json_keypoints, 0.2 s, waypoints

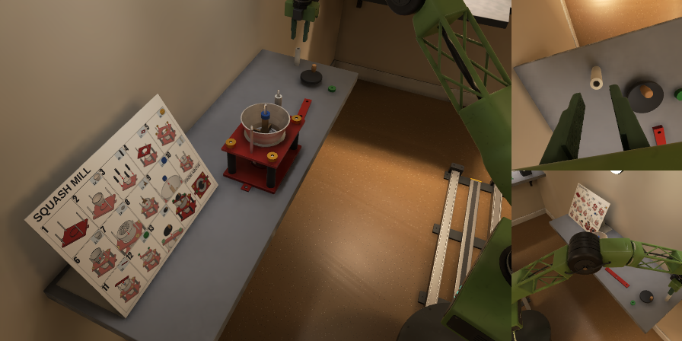R 1033 -322 107, 0 0 -100, -97 -26 0, 34. Base. Camera 247 839 855, 45 -53 -72, -75 -66 1
{"arm": {"points": [1033.7, -321.4, 226.5, 1059.4, -314.5, 106.4, 1007.1, -328.6, 106.6]}, "base": [0.0, 0.0, 0.000]}

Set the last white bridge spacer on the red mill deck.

{"arm": {"points": [1033.6, -321.4, 215.8, 1059.4, -314.5, 95.7, 1007.0, -328.5, 95.9]}}
